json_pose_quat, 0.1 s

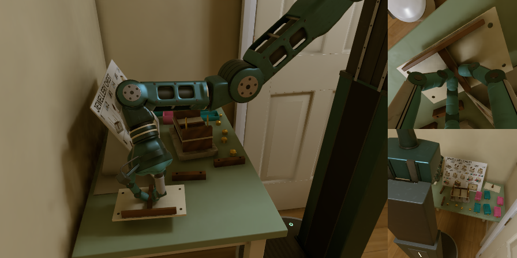R 577 115 865, 0 0 -100, 36 -93 0, 4, tips 0 -6 150, 17 10 152, -5 3 151. Base. Camera 592 627 1331, -19 -85 -49, -97 23 -1
{"arm": {"position": [0.577, 0.115, 0.865], "rotation": [0.001, 0.983, 0.182, -0.001], "gripper": 0.004, "thumb": [0.000, -0.006, 0.150], "index": [0.017, 0.010, 0.152], "middle": [-0.005, 0.003, 0.151]}, "base": [0.000, 0.000, 0.000]}

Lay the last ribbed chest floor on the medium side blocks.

{"arm": {"position": [0.577, 0.115, 0.891], "gripper": 0.037, "thumb": [0.000, 0.022, 0.129], "index": [-0.022, -0.012, 0.118], "middle": [0.030, -0.017, 0.114]}, "base": [0.000, 0.000, -0.001]}
